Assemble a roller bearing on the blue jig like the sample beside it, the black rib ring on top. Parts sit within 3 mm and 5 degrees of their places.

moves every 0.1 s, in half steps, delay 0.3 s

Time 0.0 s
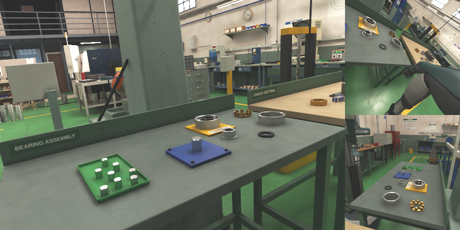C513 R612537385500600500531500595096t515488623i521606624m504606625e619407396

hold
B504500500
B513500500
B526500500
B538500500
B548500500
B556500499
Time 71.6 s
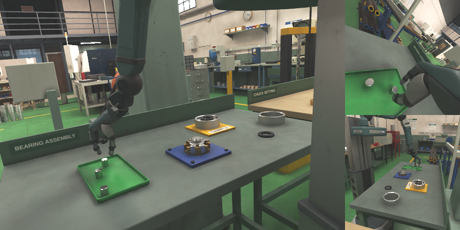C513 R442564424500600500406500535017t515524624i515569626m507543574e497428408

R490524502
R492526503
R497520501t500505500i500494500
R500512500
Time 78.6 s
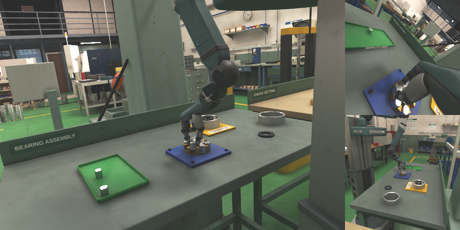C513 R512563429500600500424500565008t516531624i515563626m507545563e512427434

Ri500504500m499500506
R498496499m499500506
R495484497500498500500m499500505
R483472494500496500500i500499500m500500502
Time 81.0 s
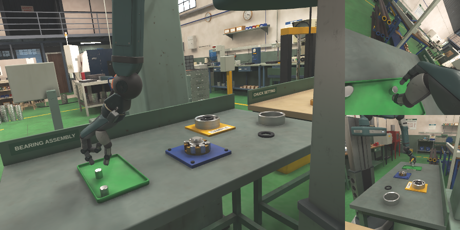C513 R443563406500600500403500523017t516524624i515569625m506543574e494426398

R495512502
R489524504
R492526503
R497520501t500505500i500495500
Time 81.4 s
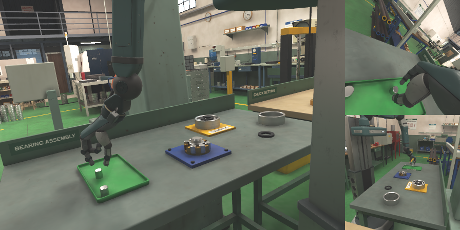C513 R442564406500600500403500523017t516524624i515569625m506543574e494427398

R500514500
R500506500i500495500
Rt499504500i500495500
Rt499504500i500495500
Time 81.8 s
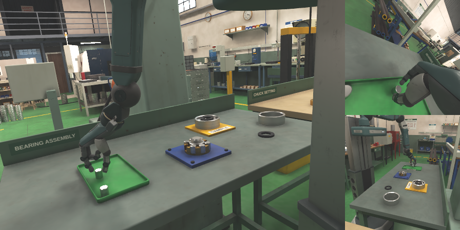C513 R441569406500600500403500523012t516527624i515566626m506543574e494432398

Ri500495500
Rt500502499i500496499
Rt501508498i501491497m500500498
Rt502514496i503486495m500500497
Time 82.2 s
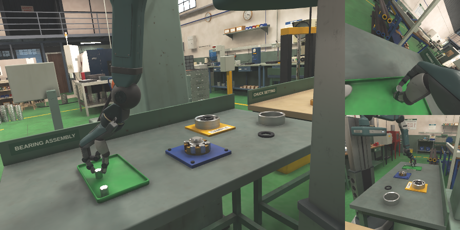C513 R441569406500600500403500523008t515530625i515562626m506543574e494432398

Rt502516495i503486495m500500497
Rt502517495i503485495m500500497
Ri502485495m500500497
R500500500m500500497
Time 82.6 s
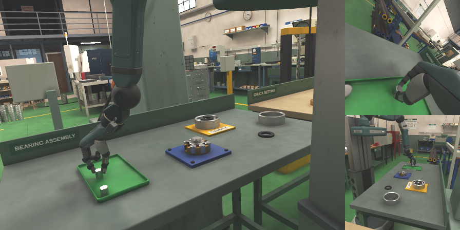C513 R441570406500600500403500523006t515531624i517560625m506544572e494432398

R500498500m500500497
R500484500
R502466501m500500497
R507440504
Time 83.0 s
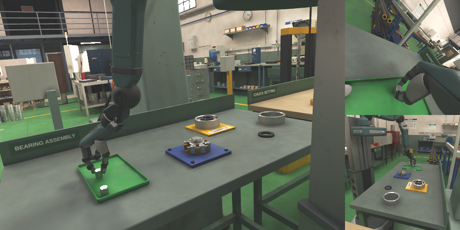C513 R441569406500600500403500523006t515531624i517560626m506544568e494432398

R517424506500502500500m500500497
R546438519500506500500
R576464531500510500500
R589484540500514500500m500501499
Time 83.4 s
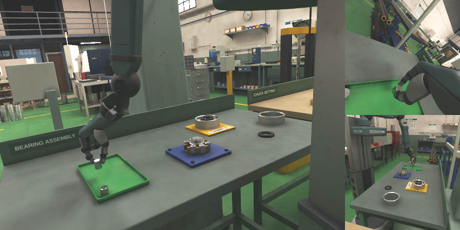C513 R442560407500600500403500523006t515531624i517560626m506544565e494425398

R593496542500516500500
R596502541499516497500
R595500543501518498500
R597500544500520500500
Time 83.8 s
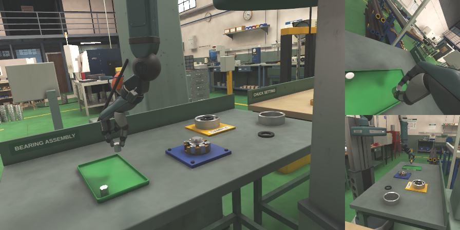C513 R461553414499600500406499533006t515531624i517560626m506545563e498413406

R597502544500520500500t503516495
R597502544501522498500
R597500544501524498500
R597500542500526500500
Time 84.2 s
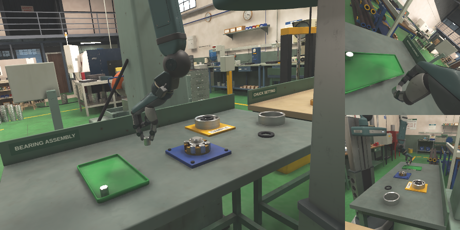C513 R482553423499600500411499546006t515531624i517560626m506545563e503413417

R599500543500526500500
R598500545501528498500
R594502545501530498500
R588508539500528500500
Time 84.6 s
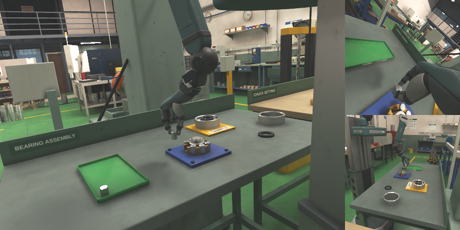C513 R503553432499600500422499563006t516531624i517560626m506545563e511415430

R573512532500524500500
R549518522501516498500
R528522512501508498500
R513518506500504500500
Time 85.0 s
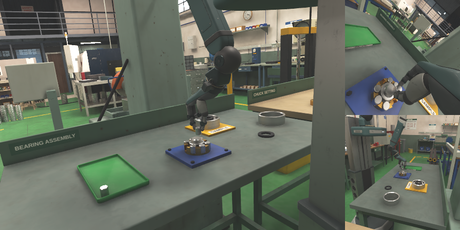C513 R519554439499600500435500576006t516531624i517560626m506545563e520418441

R505510503
R501504503
R499500502500500500500
R500500500
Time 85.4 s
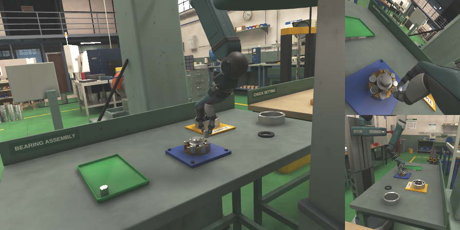C513 R525558442500600500440500580006t516531624i517560626m506545563e526423446

hold
Rt504516495
R500504500
R497510496500498500500
R496510496
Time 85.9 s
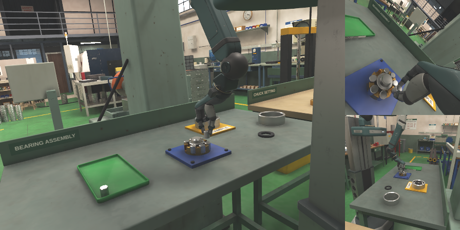C513 R525558442500600500440500580006t516531624i517560626m506545563e526423446

R495508497500498500500
R496508498
R500508500
R500510500
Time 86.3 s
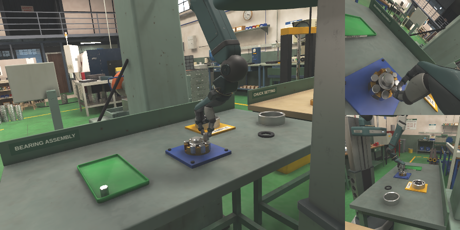C513 R524561441500600500439500579006t518531624i517560626m506545563e525425446

R500510500
hold
hold
Rt501516495
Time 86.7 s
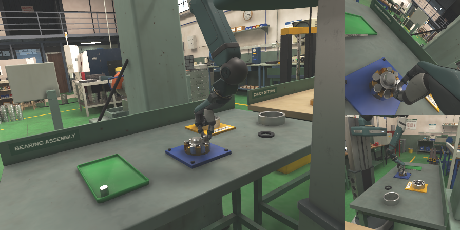C513 R524563441500600500439500579006t518531624i517560626m506545563e525428446

hold
R500500500t501512497i501488496
Rt500504499i500496499
R500498500t500499500i500501500
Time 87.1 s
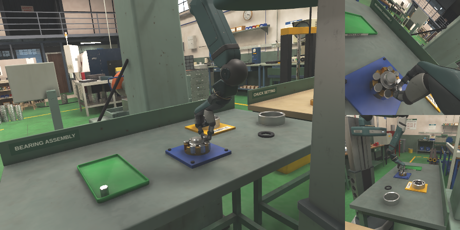C513 R524563441500600500439500579006t517531624i517560626m506545563e525428446

Rt500497500i500503500
Rt500495500i500505500
Rt499493500i499509500m500500502
Rt499496500i499506500m500498507
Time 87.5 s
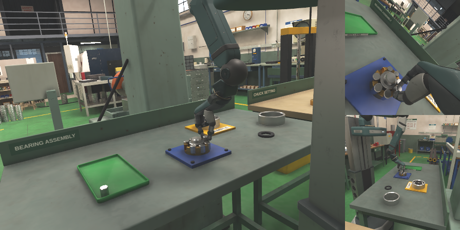C513 R524563441500600500439500579010t517529625i516562626m506545563e525428446

Rt499499500m500498508
R500496500m500499507
R497484496500498500500m500500502
R488472487500494500500t499500500m500500502
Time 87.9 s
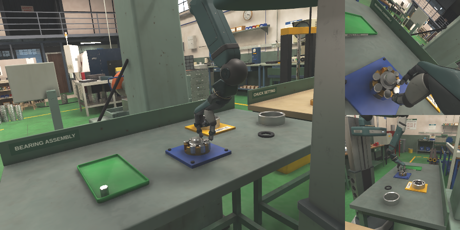C513 R524563441500600500439500579018t516524625i516570626m506543569e525428446

R464472469500484500500m500501502
R442480451500474500500
R426490438500468500500
R421498429500466500500
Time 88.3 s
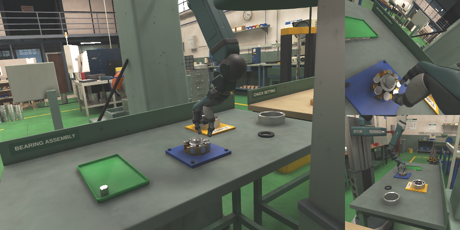C513 R520558438500600500434500575017t515524625i516570626m506543573e521423442

R420500428500464500500
R418498427500466500500
R419498426499468502500
R417500425499470502500
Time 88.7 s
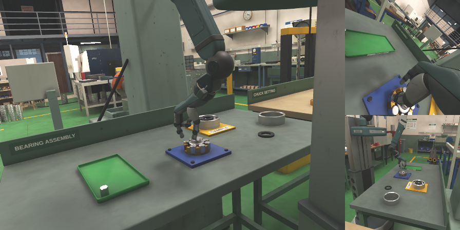C513 R504557424500600501417500556018t515524625i516570626m506544574e507420426

R417500425498470499500
R419498426500472500500
R419498426499474502500
R419500426499476502500
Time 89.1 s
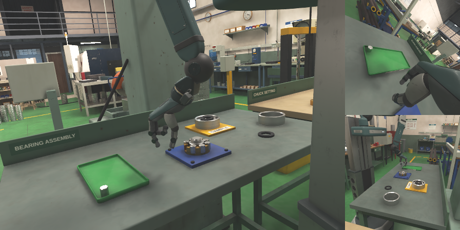C513 R488557410500600500407500537018t515524625i516570626m506544574e499418412

R419500426500478500500
R420500428500478500500
R429510436500482500500
R441520444499486502500
